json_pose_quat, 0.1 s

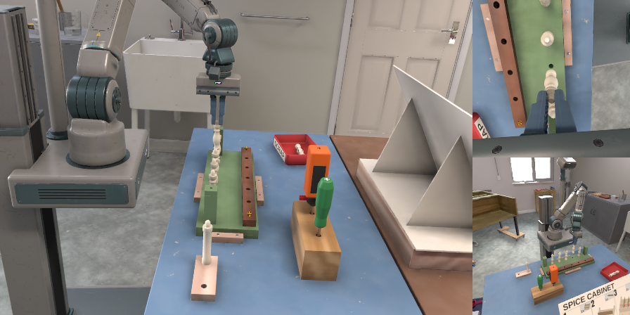R 376 4 179, 1 0 -100, -100 9 -1, 8. Base. Camera 310 -1101 563, 10 91 -41, 99 -9 5
{"arm": {"position": [0.376, 0.004, 0.179], "rotation": [0.000, -0.675, 0.738, -0.003], "gripper": 0.008}, "base": [0.000, 0.000, 0.000]}

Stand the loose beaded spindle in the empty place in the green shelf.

{"arm": {"position": [0.376, 0.003, 0.175], "gripper": 0.000}}
